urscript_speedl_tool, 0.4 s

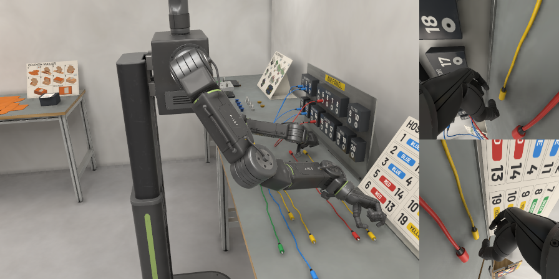R 443 655 860, 10 68 -73, 100 -7 7, 14, tips 14 21 90, 14 58 91, 6 37 62, -8 34 55, -18 33 51. L 395 655 1452, -7 68 73, -99 6 -15, 13, tips 14 -21 90, 14 -57 92, 5 -37 62, -8 -33 55, -18 -33 50. Base. Camera 687, -2 38 92, 100 5 0

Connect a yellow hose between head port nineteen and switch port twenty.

speedl(in_tool([0.036, -0.003, 0.034, 0.00, 0.00, 0.00]), a=5) # right
rq_move(211) # right
set_thumb([0.000, 0.000, 0.000]) # right
set_index([0.000, 0.000, 0.000]) # right
set_middle([0.000, 0.000, 0.000]) # right
set_ring([0.000, 0.000, 0.000]) # right
set_little([0.000, 0.000, 0.000]) # right
speedl(in_tool([0.035, 0.003, 0.033, 0.00, 0.00, 0.00]), a=5) # left
rq_move(213) # left
set_thumb([0.000, 0.000, 0.000]) # left
set_index([0.000, 0.000, 0.000]) # left
set_middle([0.000, 0.000, 0.000]) # left
set_ring([0.000, 0.000, 0.000]) # left
set_little([0.000, 0.000, 0.000]) # left
set_base([0.000, 0.000, 0.000])
